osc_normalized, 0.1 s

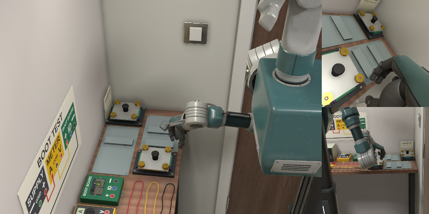R 293 -330 86, -1 0 -100, 43 -90 -1, 31, tips 14 24 124, 24 69 125, 6 70 125, -10 40 66, -21 39 59. Base. Camera 290 770 1108, 4 -78 -62, -100 -5 0

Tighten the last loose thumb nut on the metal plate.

done
